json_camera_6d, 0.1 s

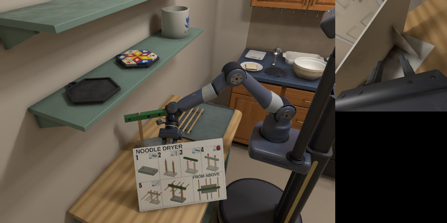R 0 204 1146, -15 95 -26, -85 0 52, 44. Base. Camera 1865, -2 -81 -58
{"arm": {"position": [0.000, 0.204, 1.146], "rotation": [-0.501, -0.298, -0.813, -0.852, 0.005, 0.523], "gripper": 0.044}, "base": [0.000, 0.000, 0.000]}

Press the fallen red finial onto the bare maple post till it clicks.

{"arm": {"position": [-0.001, 0.241, 1.149], "rotation": [-0.381, -0.324, -0.866, -0.920, 0.037, 0.391], "gripper": 0.044}, "base": [0.000, 0.000, 0.000]}
